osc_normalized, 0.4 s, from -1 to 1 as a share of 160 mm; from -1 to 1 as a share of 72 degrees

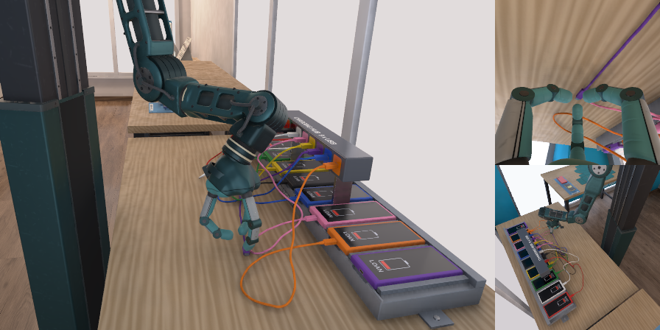R 354 -222 25, 14 -17 -97, 97 19 11, 26, tips 0 -18 136, 16 9 137, -24 14 152. Base. Camera 404 -835 412, -6 93 -36, 100 8 4

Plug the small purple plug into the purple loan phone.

[-0.015, 0.079, -0.068, 0.000, 0.000, 0.000, 0.64, 0.000, 0.000, 0.000, 0.000, 0.000, 0.000, 0.000, 0.000, 0.000, 0.000, 0.000, 0.000]
